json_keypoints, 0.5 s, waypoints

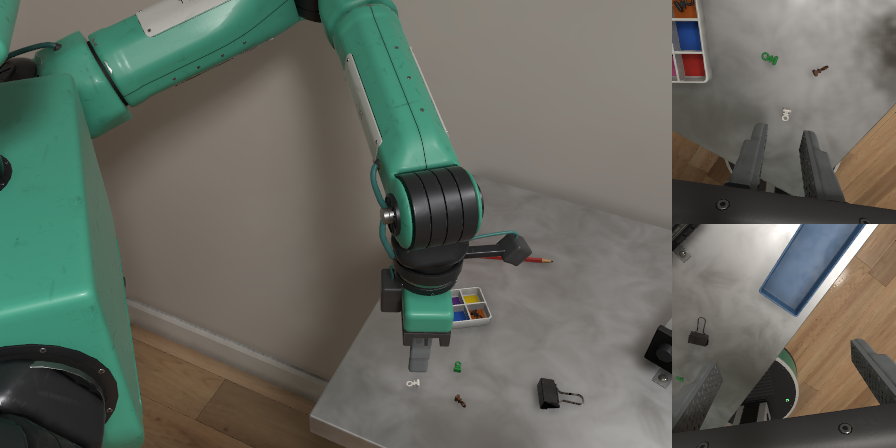R 618 -317 210, 0 0 -100, 0 -100 0, 110. L 446 -80 66, 0 0 -100, -34 -94 0, 28. Camera 205 -517 692, 24 71 -66, 95 -32 0
{"right": {"points": [617.9, -317.6, 330.1, 617.6, -252.4, 210.3, 617.6, -382.4, 210.0]}, "left": {"points": [446.0, -79.8, 185.9, 437.7, -102.8, 66.0, 454.3, -57.6, 65.8]}}

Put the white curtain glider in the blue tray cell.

{"right": {"points": [617.4, -316.9, 330.5, 617.3, -251.8, 210.5, 617.2, -381.8, 210.4]}, "left": {"points": [446.0, -81.7, 133.2, 436.9, -104.4, 13.3, 455.1, -59.9, 13.2]}}
